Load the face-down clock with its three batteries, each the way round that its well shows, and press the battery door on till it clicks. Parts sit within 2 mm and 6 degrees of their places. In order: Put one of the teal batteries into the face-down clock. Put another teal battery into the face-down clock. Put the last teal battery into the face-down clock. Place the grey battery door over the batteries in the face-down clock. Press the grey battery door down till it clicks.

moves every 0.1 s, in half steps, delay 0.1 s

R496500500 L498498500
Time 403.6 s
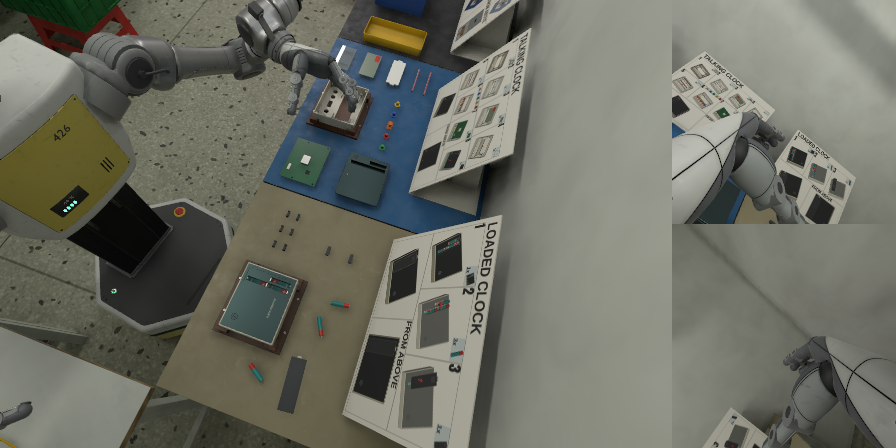C565 R418616227598514515514506401104t509490633i525612635m507613635r489613631e371536280 L502626375515522404401505485104t509510633i525388635m506387635r489387631e444683471

R496494498 L496492498
R498480498e502482500 L496480498e502482500
R498466500e504466496 L496464500e500466498
R496454500e502456502 L498452500e502454500
R496450498e498456510 L498448498e506450500
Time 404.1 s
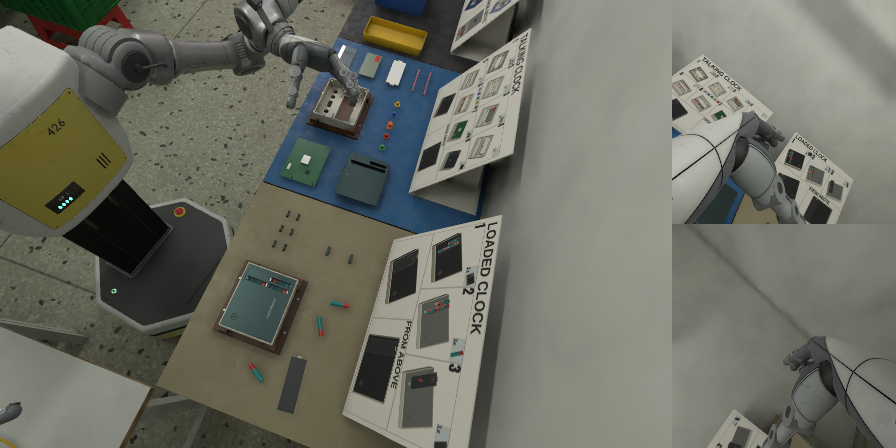C565 R418611228598514515514506401104t509490633i525612635m507613635r489613631e371532281 L502621375515522404401505485104t509510633i525388635m506387635r489387631e444678471

R496450498e498456510 L496448498e506452500
R498456500e502460502 L496456500e502458500
R498460500e504462498 L498460500e500462500
R496464498e504462492 L498462498e498464498
R496474498e507468482 L498472498e492474496
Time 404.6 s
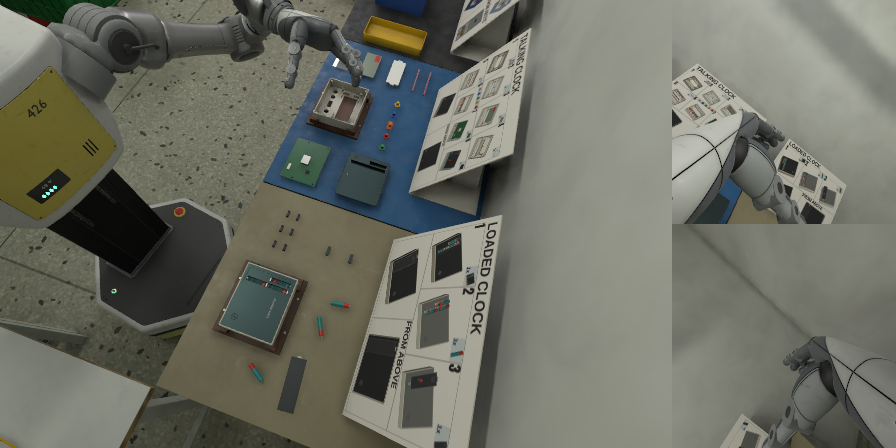C565 R418598228598514515514506401104t509490633i525612635m507613635r489613631e371520282 L502609375515522404401505485104t509510633i525388635m506387635r489387631e445666471

hold
hold
hold
L496496500
hold
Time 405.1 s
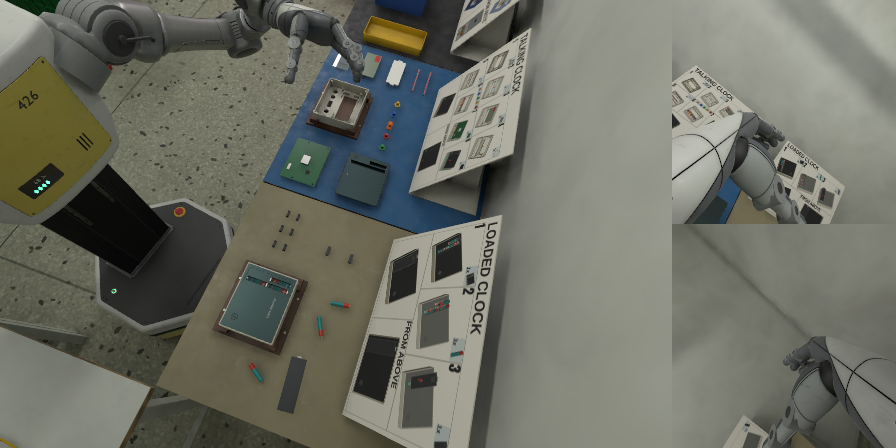C565 R418596227598514515514506401104t509490633i525612635m507613635r489613631e371516280 L502607375515522404401504485104t509510633i525388635m506387635r489387631e444663471

hold
Li498500500m499510500r500504501
Li495500500m499537491r499525499
Li493500500m499558467r499561478
Li494500500m501548451r501561450
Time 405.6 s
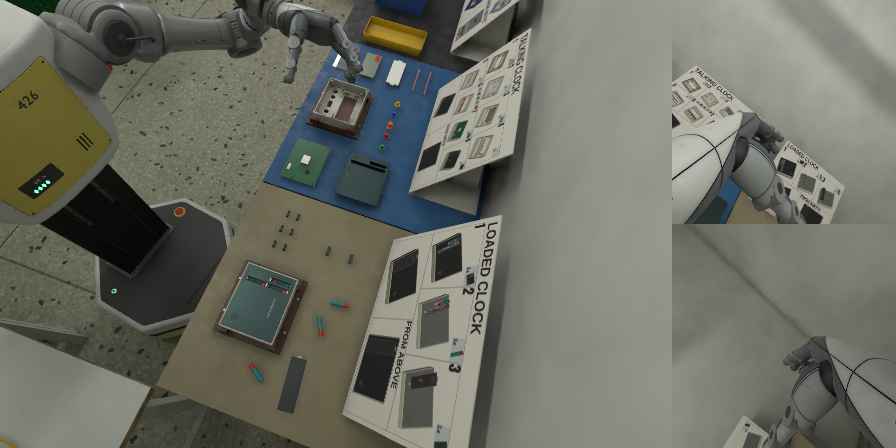C565 R418596227598514515514506401104t509490633i525612635m507613635r489613631e371516280 L502607375515522404401504485092t509510633i521388635m506416630r488406631e444663471

Li498500500m501524462r502535445
Li498500500m501506480
Li499500500m500501492
Lm500500496r500500496
L498498498502500500500t501496501i500502501
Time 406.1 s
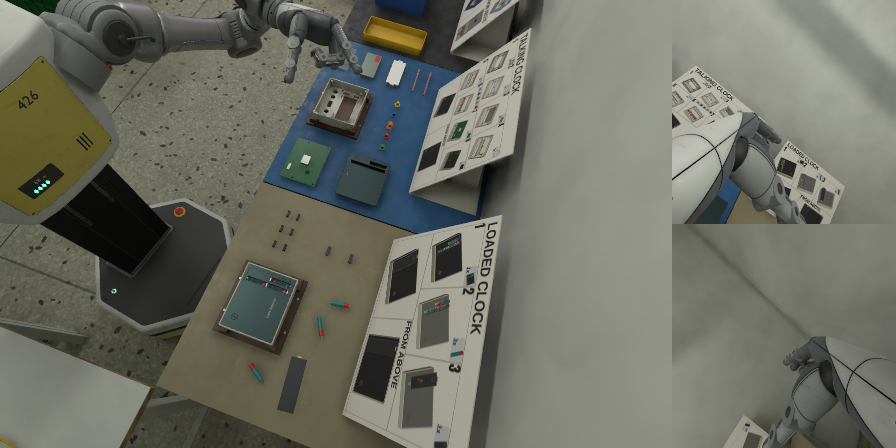C565 R418596227598514515514506401104t509490633i525612635m507613635r489613631e371516280 L502606375515522404401504485074t509510633i516388634m506453581r489456573e444663471

L498498498510502502500t501492501i500505501
L498502492520506503500t502490501i500508501
L499512480528508505500t502490500i500509500
L503522468532508505500t502491500i500510500
L506534456534508505500t502491497i500510498
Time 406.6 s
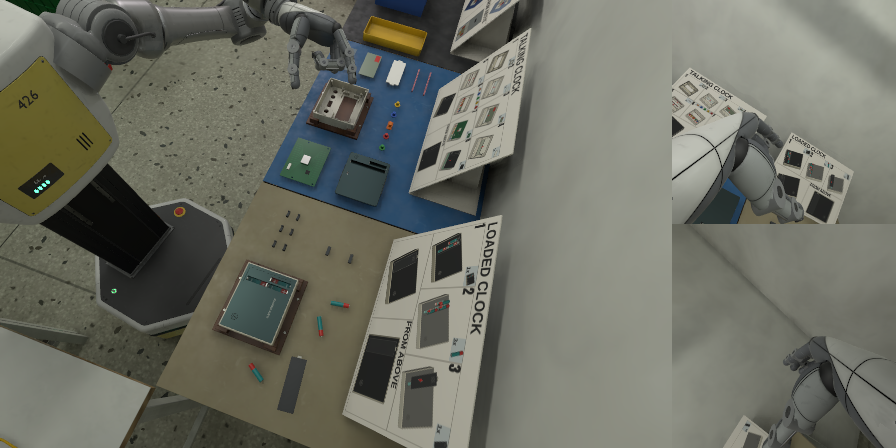C565 R418596227598514515514506401104t509490633i525612635m507613635r489613631e371516280 L502609372510538408401504491055t511497634i517399635m507453581r489456571e447654473

L506546446534510505500t502491493i500510494
L508554438532512503500t502493493
L509562432530512501500t501496495i499504495e555472462
L509566428526512501500t501496496i500504496e556490448
L509566424524514499500t501490499i501511499m500500498r500500499e554504442
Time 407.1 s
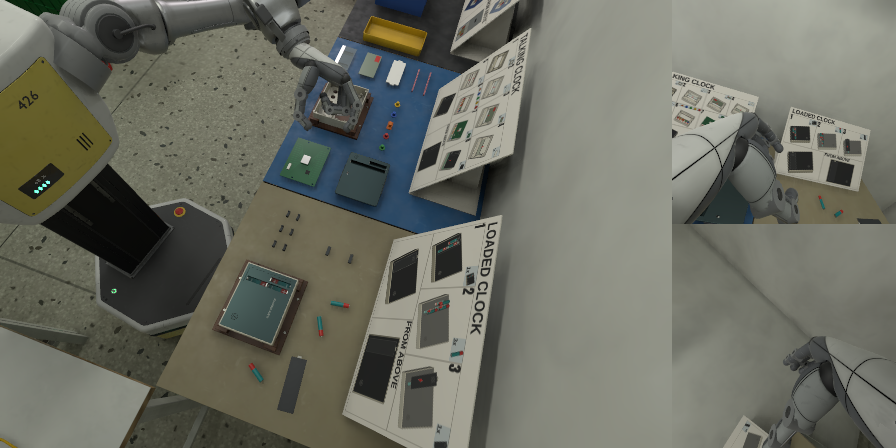C565 R418596227598514515514506401104t509490633i525612635m507613635r489613631e371516280 L505626357500564423400502502036t513485626i516412628m507453581r489456571e460640469

L509568424522514499500t500500499i500501499m500500499r500500501e550512436
L507568424520512499500t499498501i500503499r501500500e545520432
L507568426518512497500t500490499i501511496m500500498r500500498e539526430
L507568424516514497500t500502499i500498499m500500501r500500501e535530429
L509568424514514497500t499504499i499496499r500500501e529532429
